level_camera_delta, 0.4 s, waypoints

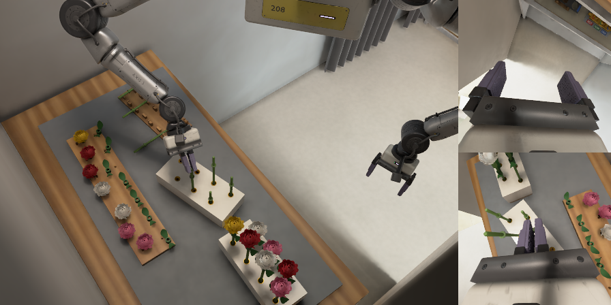R -87 1105 652, 29 64 -71, -92 0 -39, 6. L 494 1174 655, -21 94 -27, -79 0 61, 94. Base. Camera 2131, 2 84 54, 100 -2 0

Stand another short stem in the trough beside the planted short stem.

R502506495500500500499 L500500500500500500500 B500500500
